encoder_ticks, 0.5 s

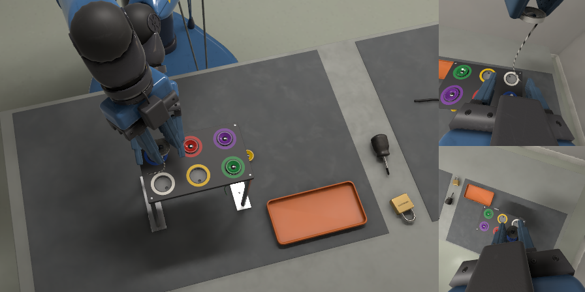R joints -3 40 86 10 -102 -19, 704 -146 356, 38 19 -90, 43 -90 0, 27. L joints -40 28 70 -35 -52 44, 662 -147 237, 82 -11 -56, -12 -99 3, 64. Torso joints 845. Camera 1042 -199 1128, -37 16 -91, 33 94 3
2014,2499,3031,2159,883,1837,27,1590,2365,2846,1655,1455,2553,64,845

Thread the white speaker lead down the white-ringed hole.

2014,2499,3030,2160,883,1836,0,1670,2354,2873,1941,1566,2350,24,845
